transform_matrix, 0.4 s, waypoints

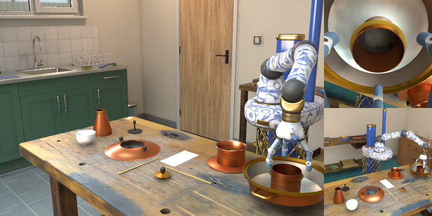R 594 287 897, -1 -1 -100, -4 -100 1, 125, tips 0 -71 147, 61 35 147, -61 35 147. Base. Camera 1683 650 1363, -74 -63 -24, -64 77 -2
matrix: 0.999 -0.042 -0.014 0.594 -0.042 -0.999 -0.007 0.287 -0.014 0.007 -1.000 0.897; gripper: 0.125; thumb: 0.000 -0.071 0.147; index: 0.061 0.035 0.147; middle: -0.061 0.035 0.147
base: 0.000 0.000 0.000

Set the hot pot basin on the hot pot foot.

matrix: 1.000 -0.027 -0.009 0.591 -0.027 -1.000 -0.010 0.286 -0.009 0.010 -1.000 0.858; gripper: 0.122; thumb: 0.000 -0.067 0.147; index: 0.059 0.034 0.147; middle: -0.059 0.034 0.147
